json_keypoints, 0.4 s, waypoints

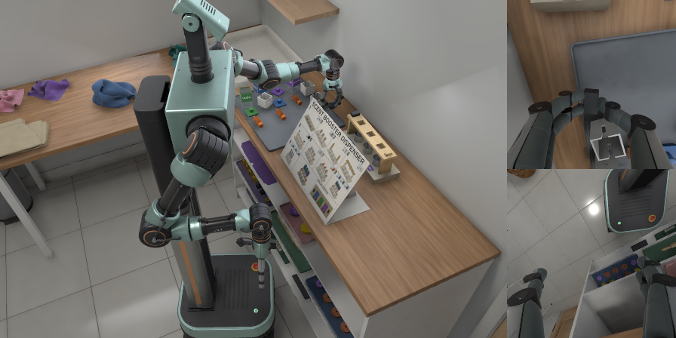R 206 -279 40, 0 -11 -99, 9 99 -11, 126, tips 0 -75 146, 12 74 147, -12 74 147. L 529 565 80, 3 0 -100, -97 -25 -3, 14, tips 0 15 145, 12 -16 146, -12 -16 146. Base. Camera 250 -1081 1315, -5 71 -71, 100 1 -6
{"right": {"points": [205.1, -265.5, 159.6, 199.3, -351.3, 48.5, 212.0, -206.7, 32.2], "thumb": [0.0, -74.9, 145.6], "index": [11.5, 73.7, 146.7], "middle": [-11.5, 73.7, 146.7]}, "left": {"points": [525.4, 565.1, 199.6, 512.4, 560.5, 79.2, 545.8, 569.2, 80.2], "thumb": [0.0, 15.2, 144.8], "index": [11.5, -16.4, 146.3], "middle": [-11.5, -16.4, 146.3]}, "base": [0.0, 0.0, 0.000]}

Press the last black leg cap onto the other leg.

{"right": {"points": [205.6, -266.0, 159.3, 199.8, -351.7, 48.2, 212.6, -207.1, 31.9], "index": [11.5, 73.6, 146.8], "middle": [-11.5, 73.6, 146.8]}, "left": {"points": [589.3, 483.5, 314.0, 587.2, 484.1, 193.5, 607.0, 479.3, 194.9], "thumb": [0.0, -10.0, 131.4], "index": [11.5, 3.2, 138.2], "middle": [-11.5, 3.6, 137.6]}, "base": [0.0, -0.1, 0.000]}
